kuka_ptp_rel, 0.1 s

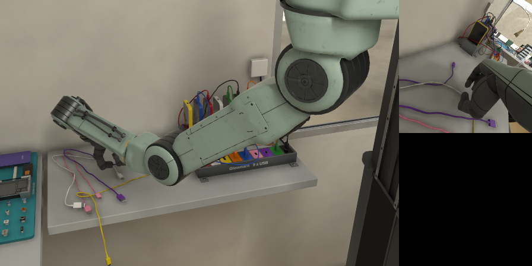R joints 38 44 55 -37 -107 110, 509 -493 882, 6 -11 -99, -90 -44 -1, 6, tips 22 38 129, 24 74 130, 8 53 89, -14 48 79. Torso joints 645. Camera 285 672 1612, -2 -88 -47, -100 2 -1

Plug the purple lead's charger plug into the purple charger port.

PTP_REL {A1 -0.15, A2 -2.58, A3 5.45, A4 -0.58, A5 1.11, A6 -6.24}
GRIP(6.3)
